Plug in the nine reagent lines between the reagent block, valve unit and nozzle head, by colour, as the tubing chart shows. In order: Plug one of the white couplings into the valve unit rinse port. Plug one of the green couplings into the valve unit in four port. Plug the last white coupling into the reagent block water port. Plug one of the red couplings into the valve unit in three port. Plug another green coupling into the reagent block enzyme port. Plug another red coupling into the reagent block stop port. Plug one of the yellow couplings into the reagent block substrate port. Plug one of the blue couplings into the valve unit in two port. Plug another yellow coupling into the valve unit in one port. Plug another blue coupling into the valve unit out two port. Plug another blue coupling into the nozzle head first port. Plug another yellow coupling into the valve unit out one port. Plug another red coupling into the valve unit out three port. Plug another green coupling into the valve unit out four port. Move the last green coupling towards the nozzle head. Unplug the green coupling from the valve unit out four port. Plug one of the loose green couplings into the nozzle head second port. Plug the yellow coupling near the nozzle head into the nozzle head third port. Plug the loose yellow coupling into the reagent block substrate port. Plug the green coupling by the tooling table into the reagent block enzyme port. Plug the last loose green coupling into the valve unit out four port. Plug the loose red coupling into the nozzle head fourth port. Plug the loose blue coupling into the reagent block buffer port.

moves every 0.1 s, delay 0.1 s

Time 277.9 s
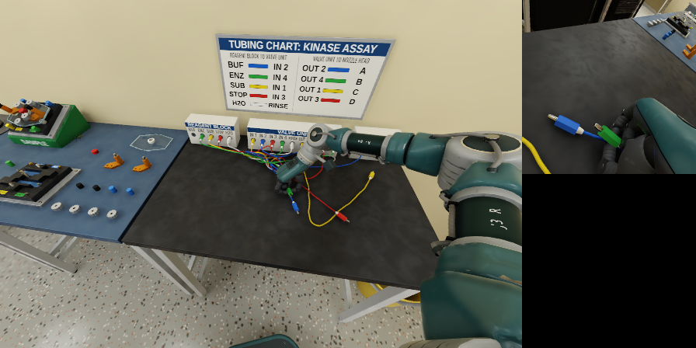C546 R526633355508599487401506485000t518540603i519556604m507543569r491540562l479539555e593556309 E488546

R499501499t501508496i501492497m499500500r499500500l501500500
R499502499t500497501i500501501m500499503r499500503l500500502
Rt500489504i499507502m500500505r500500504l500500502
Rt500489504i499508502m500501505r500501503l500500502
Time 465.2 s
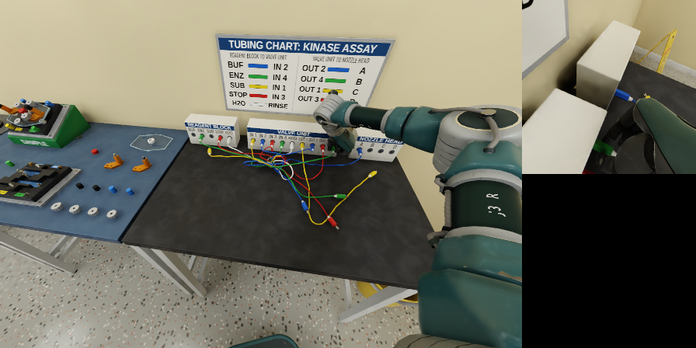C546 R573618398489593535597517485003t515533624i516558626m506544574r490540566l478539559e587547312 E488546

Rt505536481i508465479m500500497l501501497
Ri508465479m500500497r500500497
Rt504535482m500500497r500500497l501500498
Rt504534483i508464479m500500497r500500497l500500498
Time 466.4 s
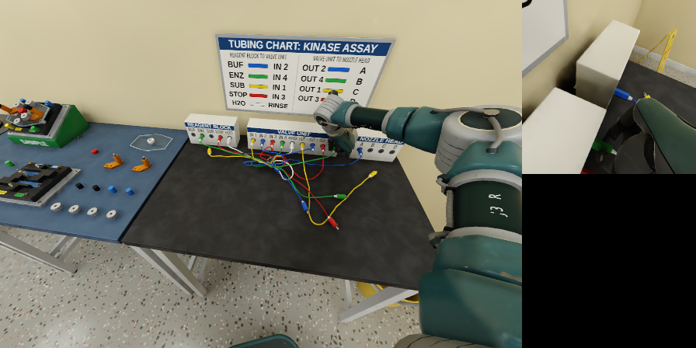C546 R572618396489593535597517485000t517536623i516557625m507544564r490541557l478541552e588547311 E488546

hold
R499499494r499501499
hold
hold
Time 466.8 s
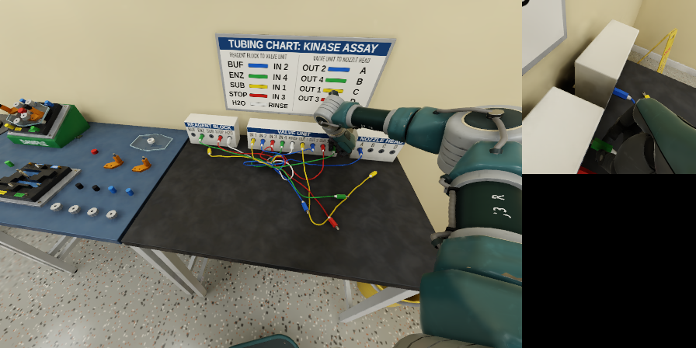C546 R572618396489593535597517485001t517536623i516557625m507545563r490542556l478542551e588546310 E488546

hold
R499500494
R499500493
R499499494
hold
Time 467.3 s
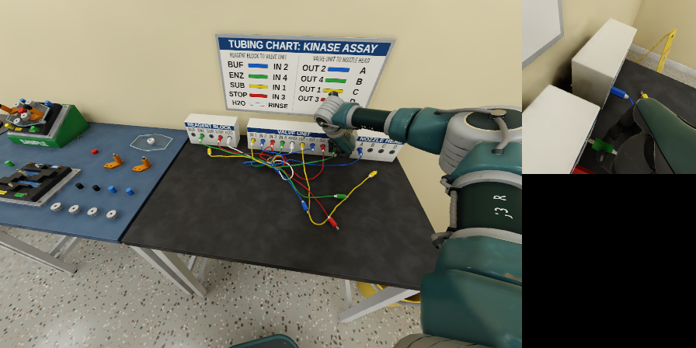C546 R572618395489593535597517485000t516536623i516557625m507545563r490542556l478542551e589547311 E488546

hold
hold
hold
hold
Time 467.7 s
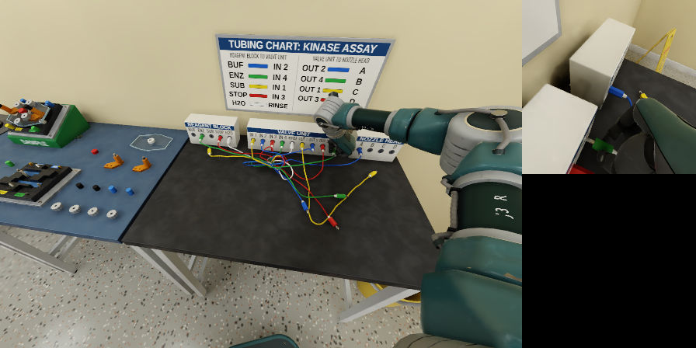C546 R572618395489593535597517485000t516536623i516557625m507545563r490542556l478542551e589547311 E488546

hold
hold
R498495493
R496491486500499500500e507493494
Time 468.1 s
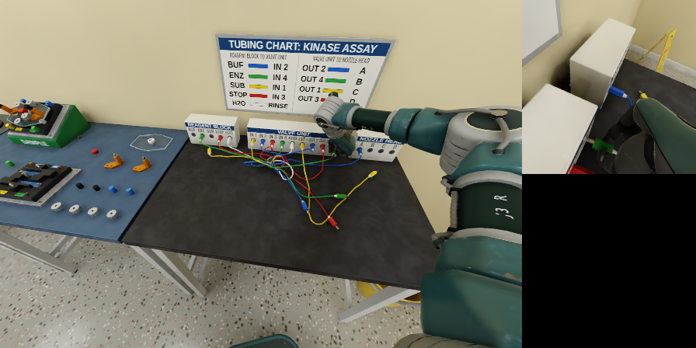C546 R572618394489593535597517485000t516536623i516557625m507545563r490542556l478542551e589546310 E488546

R492487479500496499500
R488485475500494498500
R484483472500492497500
R482481469500490496500
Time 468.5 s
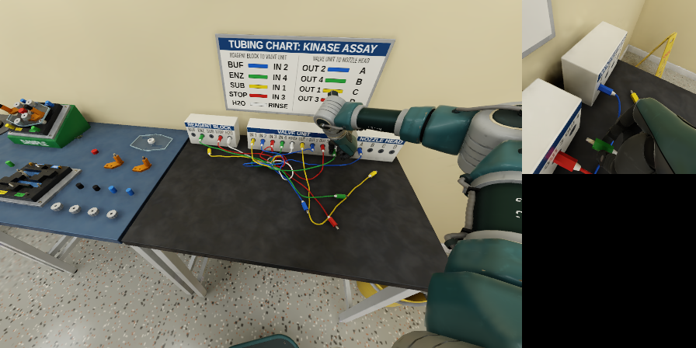C546 R568613386489593534598515491000t515536623i516557625m507545563r490542556l478542551e595542306 E488546

R480482467500487496500
R478484466500484497500
R475488465499477499500
R473491465499472499500
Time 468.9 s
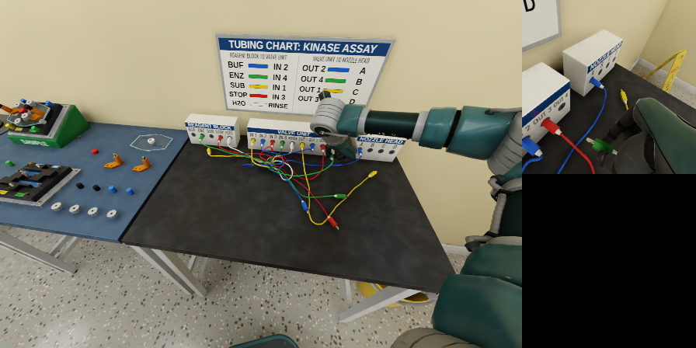C546 R560606372486594532599510512000t515536623i516557625m507545563r490542556l478542551e602540299 E488546

R471493464500469500500e519501478
R470494464500468500500e520503477
R471495465500468500500e518505478
R472495467500469500500
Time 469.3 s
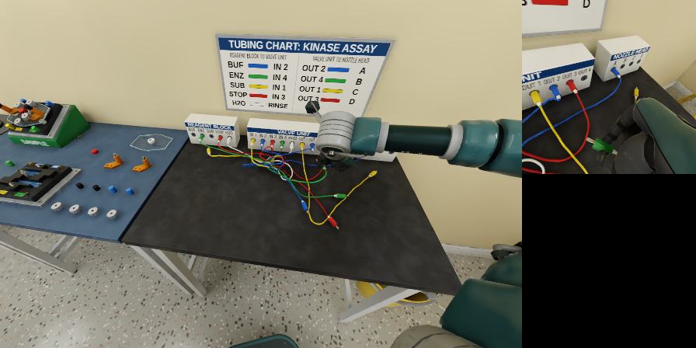C546 R547603357474594522583510555000t515536623i516557625m507545563r490542556l478542551e609541290 E488546

R477496473499475500500
R483497480499482501500
R490498489500490501500
hold
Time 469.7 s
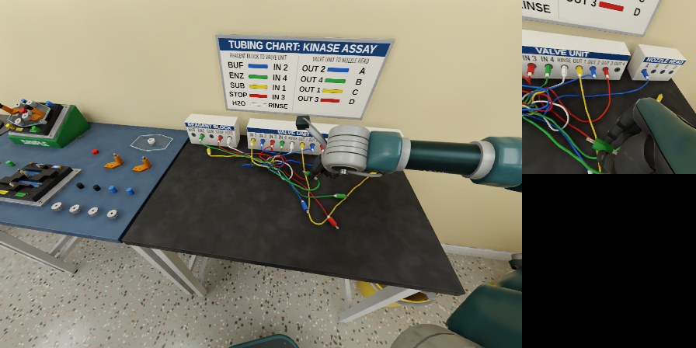C546 R538602347468594512561510579000t515536623i516557625m507545563r490542556l478542551e612543286 E488546

hold
R500500499
hold
hold
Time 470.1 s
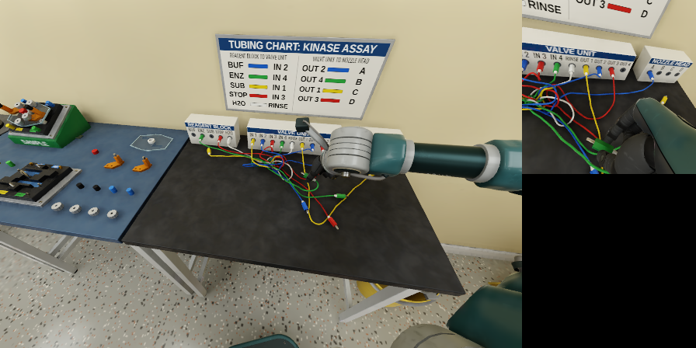C546 R538602347468594512560510579000t515536623i516557625m507545563r490542556l478542551e613543285 E488546

hold
hold
R500500499
hold
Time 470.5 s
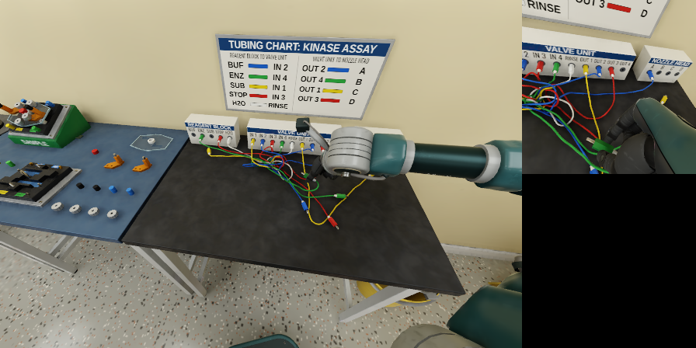C546 R538602347468594512560510579000t515536623i516557625m507545563r490542556l478542551e613543285 E488546

hold
hold
B501503500
B503510500
B507521500
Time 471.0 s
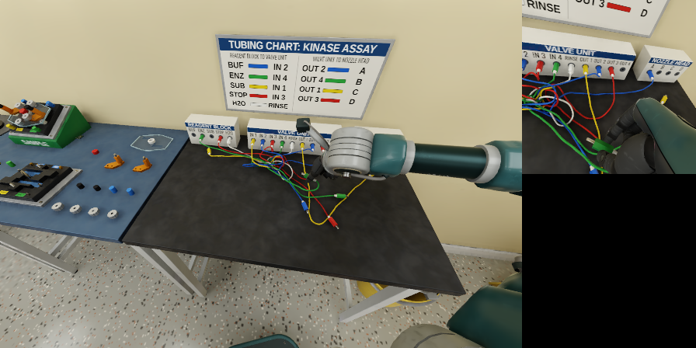C546 R538602347468594512560511579000t515536623i516557625m507545563r490542556l478542551e612543285 E488546

Rt503533483i508463477r500501500 B511533501
B514544501
R497500499 B516552501
B518557501
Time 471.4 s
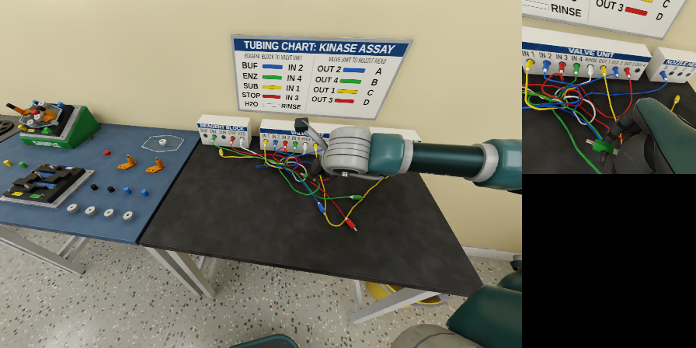C546 R537602347468594512560510579000t513536623i516557625m507545563r490543556l478542551e612543286 E488546

B520561501
Rt508532484 B521563501
B520564500
B519561501
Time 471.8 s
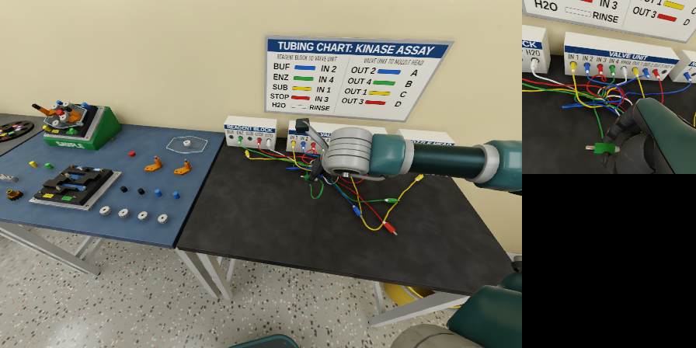C546 R538602347468594512560510579000t510537623i517557625m507545563r490543556l478542551e613543285 E488546

Rt511532484i507464478 B518557501
B516550501
B514542500
B511532500
